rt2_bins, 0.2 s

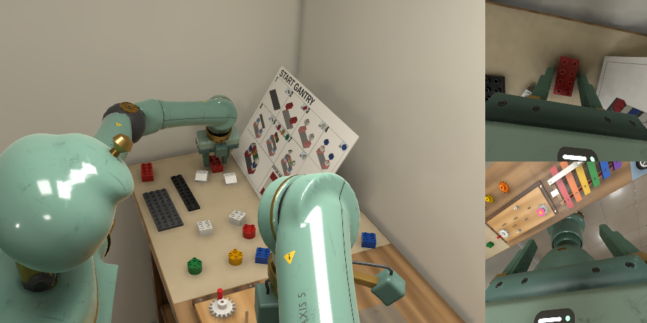R 404 -83 319, 0 0 -100, 0 -100 0, 110. L 361 806 23, -6 37 -93, 98 20 1, 44. Base. Camera 304 -441 821, 9 84 -54, 99 -10 1

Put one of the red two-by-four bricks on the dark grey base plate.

0 128 128 128 128 128 128 0 128 128 127 128 128 128 244 128 128 128
